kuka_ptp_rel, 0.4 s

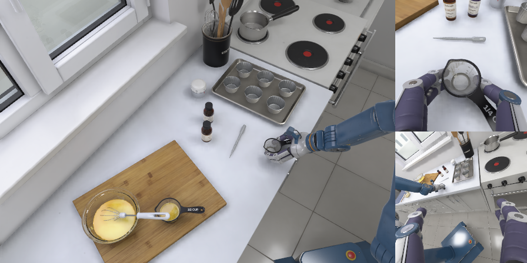R joints 172 35 89 20 -71 34, 542 -252 326, 26 78 -57, 72 -55 -42, 126, tips 0 -75 146, 12 74 147, -12 74 147. L joints 148 -6 127 80 32 62, 526 340 26, 41 57 -72, 81 -59 -1, 41, tips 0 30 145, 12 -29 146, -12 -27 146. Torso joints 678. Camera 19 699 958, 56 -10 -82, -19 -98 -1

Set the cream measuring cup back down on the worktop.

R: PTP_REL {A1 0.19, A2 0.15, A3 0.13, A4 -0.17, A5 0.03, A6 0.08}
L: PTP_REL {A1 0.12, A2 -0.14, A3 0.15, A4 -0.03, A5 -0.06, A6 0.15}
L: GRIP(50.8)
L: SET_thumb({thumb_x 0.0, thumb_y 13.9, thumb_z 2.3})
L: SET_index({index_x 0.0, index_y -12.8, index_z 1.3})
L: SET_middle({middle_x 0.0, middle_y -11.8, middle_z 1.3})
